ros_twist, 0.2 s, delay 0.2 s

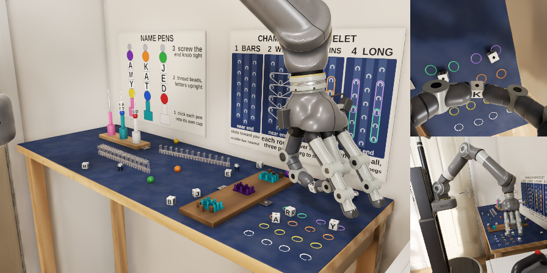R 462 -502 71, 0 -14 -99, -45 -88 13, 11, tips 0 -20 157, 30 106 171, 0 14 160, -30 106 170. Base. Camera -156 -706 336, 78 57 -26, 59 -81 0

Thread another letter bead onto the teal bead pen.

twist: {linear: {x: -0.154, y: -0.017, z: -0.052}, angular: {x: -0.63, y: -0.50, z: -1.13}}
gripper: {position: 0.000}
thumb: {thumb_x: 0.000, thumb_y: 0.000, thumb_z: 0.000}
index: {index_x: 0.000, index_y: 0.000, index_z: 0.000}
middle: {middle_x: 0.000, middle_y: 0.000, middle_z: 0.000}
ring: {ring_x: 0.000, ring_y: 0.000, ring_z: 0.000}
cmd_vel: {linear: {x: 0.000, y: 0.000}, angular: {z: 0.00}}
